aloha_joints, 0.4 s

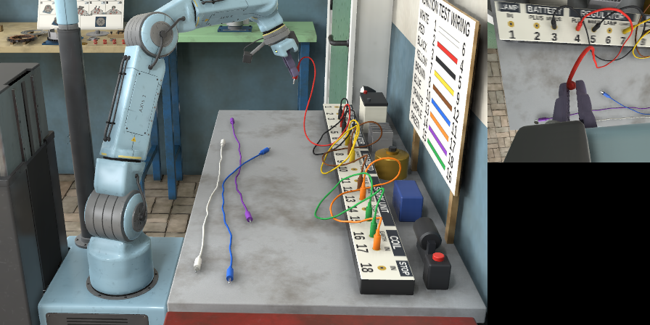R joints -73 21 -35 72 -33 87 2, 461 365 170, 43 -6 -90, 22 -96 17, 10. Torso joints 275. Base. Camera 412 -1302 597, -5 92 -38, 100 4 -1
[-1.268, 0.374, -0.606, 1.252, -0.583, 1.521, 0.039, 0.14, 0.275, 0.000, 0.000, 0.000]

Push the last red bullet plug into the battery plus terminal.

[-1.244, 0.553, -0.617, 1.086, -0.516, 1.339, 0.337, 0.00, 0.275, 0.000, 0.000, 0.000]
